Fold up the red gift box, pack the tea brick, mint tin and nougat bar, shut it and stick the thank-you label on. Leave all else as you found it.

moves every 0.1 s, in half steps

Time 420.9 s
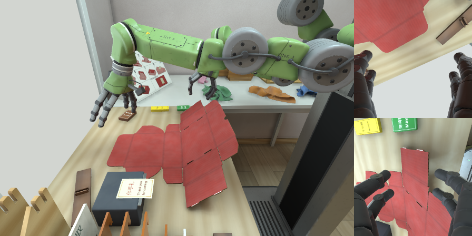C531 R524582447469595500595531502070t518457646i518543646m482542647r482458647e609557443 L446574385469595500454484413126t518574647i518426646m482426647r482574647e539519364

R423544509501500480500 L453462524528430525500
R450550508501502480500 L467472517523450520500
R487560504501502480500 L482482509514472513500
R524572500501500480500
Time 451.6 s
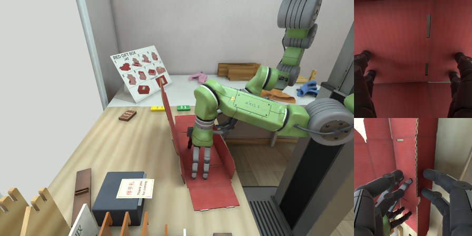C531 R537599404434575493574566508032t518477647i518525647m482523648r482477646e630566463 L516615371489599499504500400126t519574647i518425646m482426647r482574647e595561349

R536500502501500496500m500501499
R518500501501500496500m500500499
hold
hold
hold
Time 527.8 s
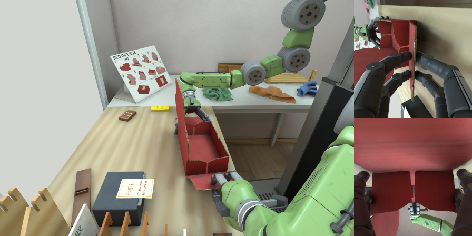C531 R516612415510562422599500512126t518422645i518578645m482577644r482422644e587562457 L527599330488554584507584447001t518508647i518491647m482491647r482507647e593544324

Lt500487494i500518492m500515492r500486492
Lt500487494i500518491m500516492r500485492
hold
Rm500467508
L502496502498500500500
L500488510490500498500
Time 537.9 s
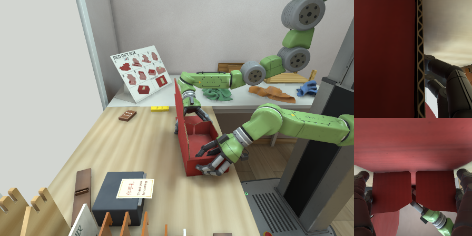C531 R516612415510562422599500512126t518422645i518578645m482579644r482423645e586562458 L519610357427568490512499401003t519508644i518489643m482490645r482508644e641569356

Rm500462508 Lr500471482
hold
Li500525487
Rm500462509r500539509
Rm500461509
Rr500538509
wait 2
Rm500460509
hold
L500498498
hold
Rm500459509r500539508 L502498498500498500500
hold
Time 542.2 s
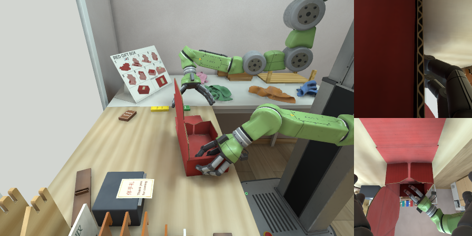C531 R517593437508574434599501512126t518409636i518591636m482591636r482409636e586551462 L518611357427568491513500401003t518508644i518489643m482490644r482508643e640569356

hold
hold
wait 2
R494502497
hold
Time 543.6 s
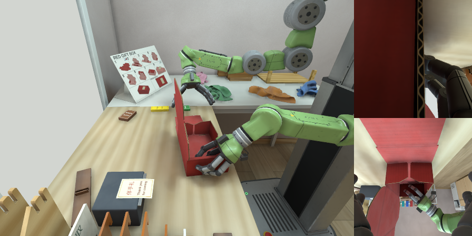C531 R517593436508574434599500513126t518409636i518591636m482591636r482409636e586551462 L518611357427568491513500401003t518508644i518490643m482490644r482508643e640570356

hold
hold
R495500493503508492500t500507505i500495504m500494504r500507505
R496498487507518485500t500513509i500489508m500489508r500512508
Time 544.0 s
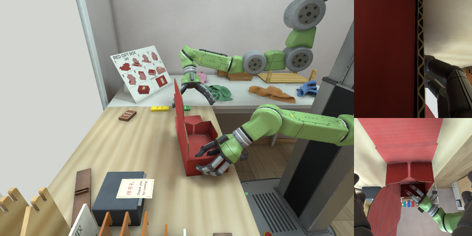C531 R517592436508575434600497508126t518412638i518589637m482588637r482412638e586551462 L518611357427568491513500401003t518508644i518490643m482490644r482508643e640570356

R498496477508528475500t500513508i500488508m500488508r500513508
R499492471512538468500t500512506i500487508m500488507r500513507
R497490469515546462500t500509503i500487505m500487505r500512504
R498490467515550460500t500506502i500488503m500488503r500511502
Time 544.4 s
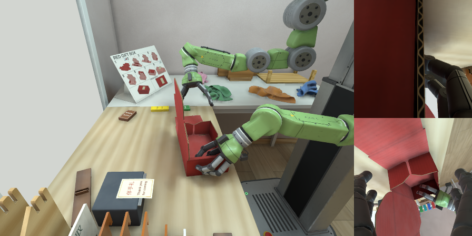C531 R518590430508579439594473477126t518428646i518573646m482573646r482428646e588548459 L518611357427568491513500401003t518508644i518490643m482490644r482508643e640570356

R498490465515550462500t500504501i500489501m500490501r500511501
R500490465514550464500t500503500i500488500m500489500r500512500
R500490467514552464500t500505500i500489500m500488500r500512500
R500490467514554464500t500509500i500489500m500488500r500512500
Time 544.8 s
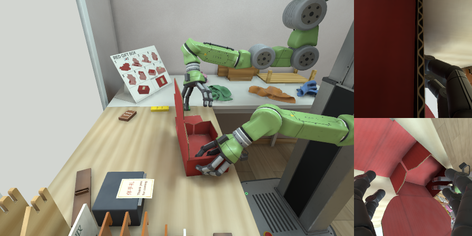C531 R519587424507583445568456441108t518433647i518558647m482558647r482443647e590543456 L518611357427568491513500401003t518508644i518490643m482490644r482508643e640570356

R500490465514554466500t500510500i500489500m500488500r500511500
R500490465514554468500t500510500i500496500m500495500r500505500
R498492465513552470500t500509500i500496500m500495500r500504500
R497492461513546472500t500509500i500497500
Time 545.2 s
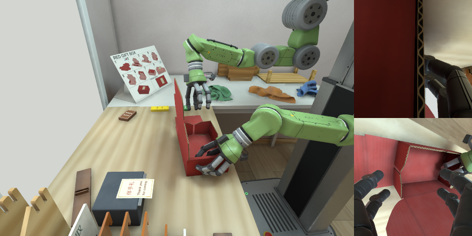C531 R520585417506587451528452417088t518446647i518551647m482550647r482451647e591542453 L518611357427568491513500401003t518508644i518490643m482490644r482508643e640570356

R496494451514534480500t500501500i500494500m500493500r500507500
R496496440512522488500t500511500i500477498m500477498r500523498
R493498432511510496500t500502500i500499500m500501500r500499500
R492498426510504500500t500502499i500505500m500506500r500493500
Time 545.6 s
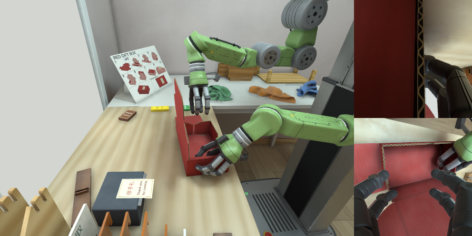C531 R520583406506590458513457410067t518454647i518537646m482536646r482464646e589540448 L518611357427568491513500401003t518508644i518490643m482490644r482508643e640570356

R493500424512500500500
R493500424512500502500m500505500
R492500426510500502500
R494504428508500501500
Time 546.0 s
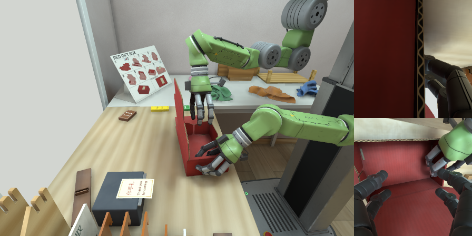C531 R520583390505594466513465407079t518452646i518547647m482548647r482452646e586539440 L518611357427568491513500401003t518508644i518490643m482490644r482508643e640570356

R493510432506500501500i500501500
R493518434504500501500
R494526442502500500500
R494536452
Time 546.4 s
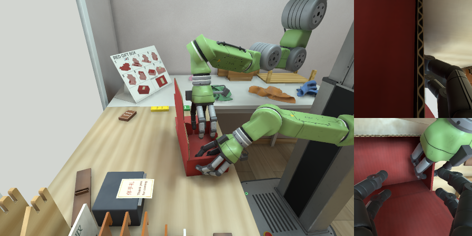C531 R520586375504595470513469406079t518452646i518548647m482548647r482452646e582538432 L518611357427568491513500401003t518508644i518490643m482490644r482508643e640570356

R492544466
R492546476
R492542488
R493536495
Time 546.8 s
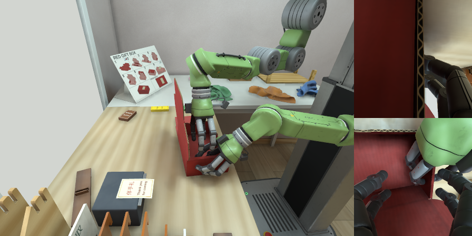C531 R519595371504595469513469406079t518452646i518548647m482548647r482452646e581542430 L518611357427568491513500401003t518508644i518490643m482490644r482508643e640570356

R494530497
R494528499
R494526501
R494524501
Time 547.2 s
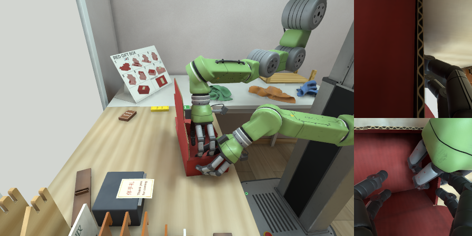C531 R519600371504595469513469406080t518452646i518548647m482548647r482452646e581544430 L518611357427568491513500401003t518508644i518490643m482490644r482508643e640570356

R494524501
R495528503
R495534503
R496538501
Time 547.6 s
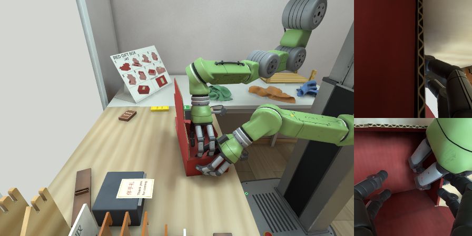C531 R519601371504594466514466407083t518452646i518551646m482551646r482452646e581546431 L518611357427568491513500401003t518508644i518490643m482490644r482508643e640570356

R496540501i500496501m500497501
R496542501m500496501
Ri500493502m500494501
Ri500491502m500493502
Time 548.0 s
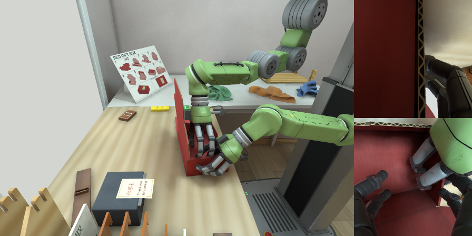C531 R519602372504593464515464408085t518452646i518554645m482553645r482452646e581546432 L518611357427568491513500401003t518508644i518490643m482490644r482508643e639570356

Ri500490503m500491502
Ri500489503
Ri500488503m500490502 Lt500483491i500524487m500529484r500474485
Ri500487503m500489502 L507556497t500487493i500519491m500523488r500479489
Ri500486503m500489502 L507552497t500489495i500515493m500520491r500483492
Ri500486503m500488502 L507546497t501491496i500512495m500517493r500485494
R498540500i500485502m500488502 L507540497t501492497i500509496m500514494r500487495
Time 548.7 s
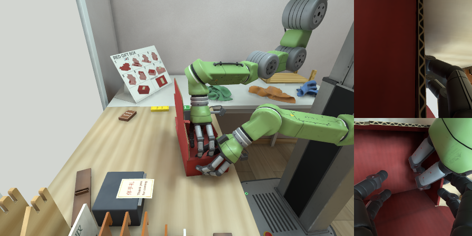C531 R519602371504593463515463408084t518452646i518552646m482551646r482452646e581546432 L518611358427568491513500401004t518509644i518489643m482490644r482509644e639570356

R498544502i500485502m500487502 L505532497t501493498i500508497m500513495r500488496
R498548502i500484502 L505526497t500494497i500507497m500512495r500489496
R499552504i500483502m500487502 L505522497t500494498i500506498m500511496r500490497
R499556506i500482502m500486502 L503520496t500495498r500490496
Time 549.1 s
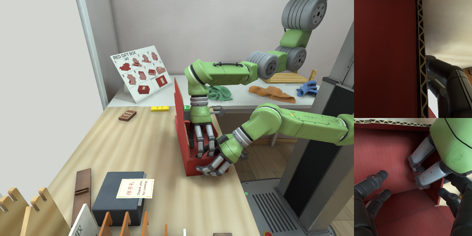C531 R519602371504592462516462409085t518452646i518553646m482552646r482452646e582547432 L519611357428569491513500401005t518510645i518489644m482490645r482510645e639569356

R499560508i500480502m500484502 L503518496m500510496
R499562508i500478502 Li500506498r500490496
Ri500476502m500480501 Lm500509496
Ri500473502m500478501 Lt501496498
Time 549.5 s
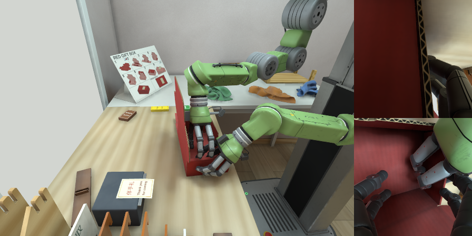C531 R518603371504592460516460410088t518452646i518557646m482555646r482452646e582548433 L519611357428569490513500401006t518510645i518488644m482490645r482511645e639569356

Ri500471501m500477501
Ri500470501m500475501 Lm500508497
Ri500468500m500474500
Ri500467500m500473500
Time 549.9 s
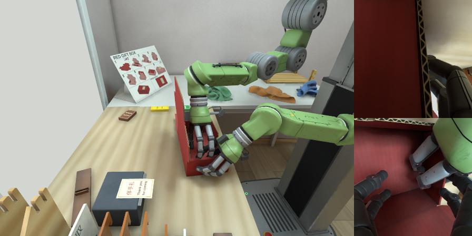C531 R518603371504591459516459410087t518452646i518555646m482554646r482452646e582548433 L519611357428569490513500401006t519510645i518488644m482490645r482511645e639569356

Ri500466500m500472500 Lr500490496
R501560508i500466499
R501560508i500465499m500472499 Lm500509496
R501556508i500465499m500471499 L502518498
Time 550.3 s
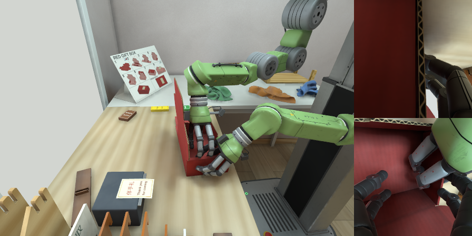C531 R518602371504591459516459410084t518452646i518552645m482551646r482452646e582548433 L519611357428569490513500401006t519510645i518488644m482489645r482510645e639569356

R501552506i500465499 L502516498m500510496
R501542506i500465499m500472500 L502512498500500498500r500492497
R501534506i500465498 L502506498
R501526508i500466498m500474499 L502502500498498498500
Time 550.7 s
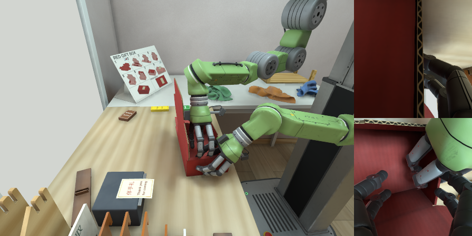C531 R519601370505592462515461409078t518452646i518546647m482545647r482452646e582547432 L519611357429569490513500401006t519510645i518488644m482488646r482509645e640569356

R501518508m500476499 L502500500498498500500
R499508508 L502496500m500511495
R498502510i500473497m500480498 L504494503
R501498508i500477497m500484498 Lt500497499m500512495
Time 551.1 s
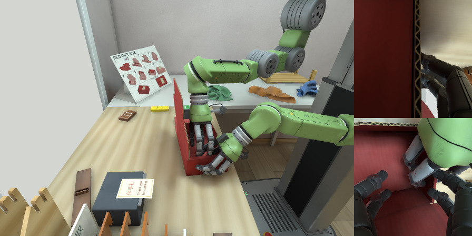C531 R518599370505594467514466407066t518452646i518534648m482529646r482452646e581545431 L519610358429569489514499401006t519509644i518487645m482488646r482509645e640569356

R503496505i500481497m500499499 Li500508496
R502490498i500509500m500517501 L504498501t499499500i500505498m500510496r500495498
R504494501i500517501m500520501 Lt499500500i500503498m500508497r500497498
R504496501i500520500m500516500
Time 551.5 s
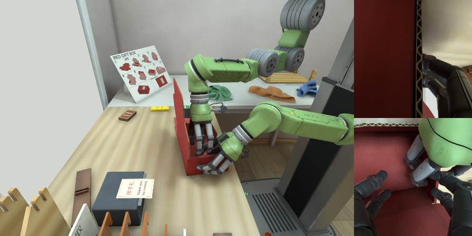C531 R518599370504595469513469406064t518452646i518532647m482540647r482452646e581543430 L519610358429569489514499401006t518510645i518488644m482488645r482510645e641569356

Ri500516500 Lm500507497
Li500502499r500495498
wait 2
Ri500501500
hold
R504500503
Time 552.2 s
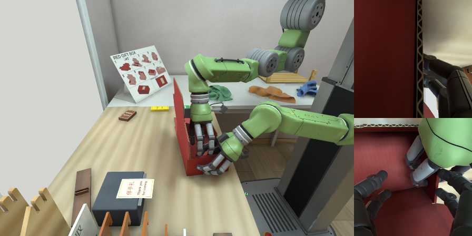C531 R519598370505595469513469406079t518452646i518547647m482548646r482452646e581543430 L519610358429569489514499401007t518511645i518488644m482489645r482510645e641569356

R505498505
R505498505
hold
hold
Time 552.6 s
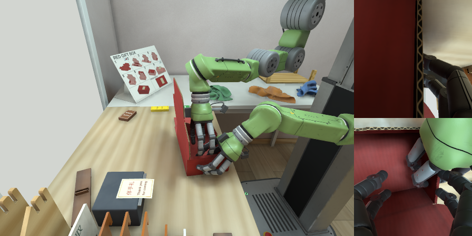C531 R519598371505595469513469406079t518452646i518547647m482548646r482452646e582544430 L519610358429569489514499401007t518511645i518488644m482489645r482510645e641569356

L502500502m500506498r500496499
Lt500499500i500501500m500503499r500498500
L501500504500498500500t500501500i500499500m500499500r500501500
hold
L501498504t500502500i500498500m500498500r500502500
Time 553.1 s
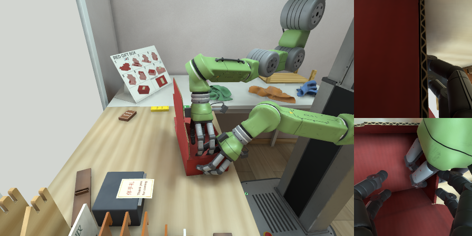C531 R519598371505595469513469406079t518452646i518547647m482548646r482452646e582544430 L519610358429569489515499401010t518512645i518486644m482487646r482512645e640569356

Lt500502500i500498500m500498500r500502500
L503498505500498502500t500503500i500497500m500497500r500503500
L503500505t500503500
L501500504500498500500i500499499r500502499
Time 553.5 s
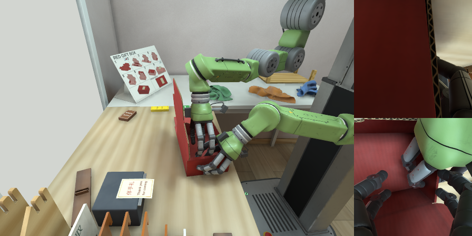C531 R519598371505595469513469406079t518452646i518547647m482548646r482452646e582544430 L519610359428569488516499401018t518516646i518482645m482484646r482516646e641569356

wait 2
Lt500499499r500499499
Li500502500r500499500
Li500503499
Lr500498500
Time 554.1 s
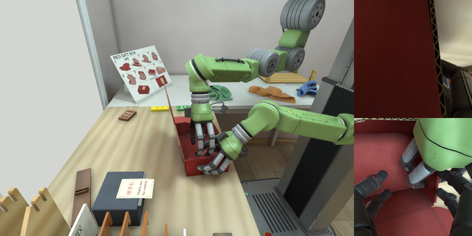C531 R519598371505595469513469406079t518452646i518547647m482548646r482452646e582544430 L519610359429569488516499401020t518517645i518481644m482484646r482517645e640569356

Lt500499500
Li500503499
R502498500 Lt500498500r500498500
Lt500503501i500496502m500501501r500503502
Li500495503m500503501
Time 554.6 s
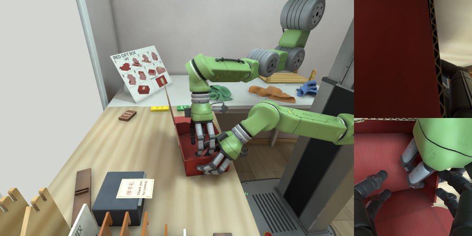C531 R519598371505595469513469406079t518452646i518547647m482548646r482452646e582543430 L519610359429569488516499401022t518518646i518480645m482484646r482518646e640569356

Lm500504500r500503501
L502500498500500502500i500498501m500505500
Lt500498500i500504499m500504499r500496499
L503500496500500502500t500493498i500511497m500510496r500488497
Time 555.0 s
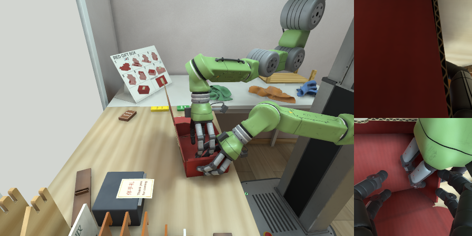C531 R519598371505595469513469406079t518452646i518547647m482548646r482452646e582543430 L519610359428568488516499401025t518519646i518478646m482487647r482519647e641569356

Lt500489496i500516495m500515493r500483494
L502498498m500515493
Lt500493498i500510497m500516494r500488496
L502498500t501494499i500507498m500517493r500489496
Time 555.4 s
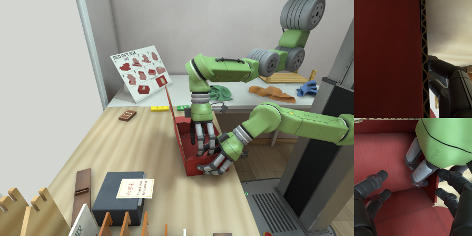C531 R519598371505595469513469406079t518452646i518547647m482548646r482452646e582543430 L519610358428568488516499401006t518512644i518490643m482491645r482511644e641569356

L502498500t501495499i500505498m500515494r500490497
Lt500494498i500507497m500516492r500487495
Lt500493497i500509496m500518491r500485494
L500498500t500492496i500510495m500519490r500484493
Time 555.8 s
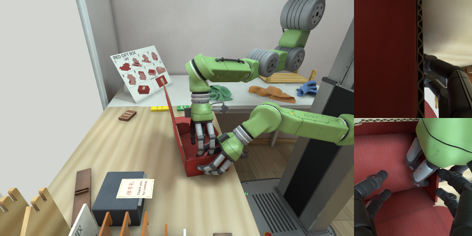C531 R519598371505595469513469406079t518452646i518547647m482548646r482452646e582543430 L519610358428568488516499401005t518511645i518490643m482491646r482511645e641569356

Lt500494498i500507497m500516492r500487495
Lt500496498i500505497m500514493r500490496
Lt500495498i500508497m500516492r500488495
Lt500496498i500506497m500514493r500490496
Lt500495498i500508497m500516492r500488495
Lt500497499i500505498m500513494r500491497
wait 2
R502502500500496500500 Li500505497r500490496
R500506500500494500500
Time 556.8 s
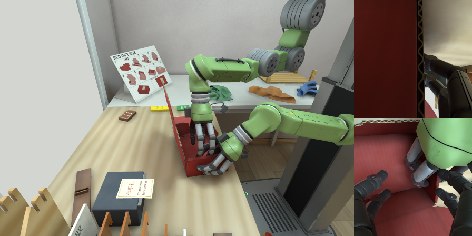C531 R519599371505595469514469406079t518452646i518547647m482548646r482452646e582544430 L519610358428568488516499401006t518512645i518490643m482491646r482512645e641569356

R498510500500494500500
R498514500500494500500
R500516500
R502522502500498500500
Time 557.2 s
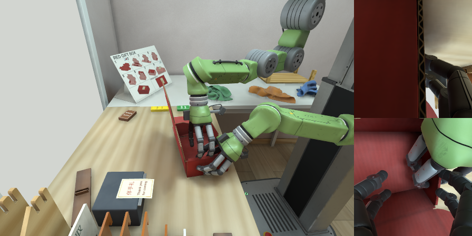C531 R518600370506595469518468407080t518452646i518548646m482548646r482452646e581544430 L519610358428568488516499401006t518512645i518490643m482491646r482512645e641569356

R503528505 Lt500496498i500507497r500489495
R503534505m500499501 Lt500494497i500508496m500515492r500486494
R503538505 Lt500492497i500510495m500516492r500483493
R503542505i500494501m500495502 Li500511495r500481492
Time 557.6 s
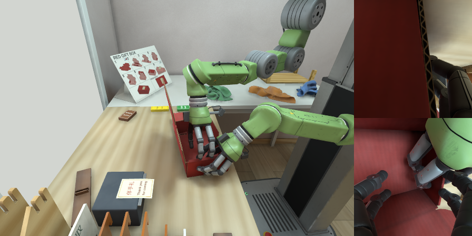C531 R518602370506594465519465408086t518452646i518555645m482554645r482452646e581545431 L519610358428568487517499401005t518512645i518491643m482494645r482514646e641569356

R503542505i500491502m500492502 Lt500492496r500480491
R505540505i500487502m500489503 Lt500492496m500513493r500480491
Ri500485503m500486503
R505538507i500482503m500484503
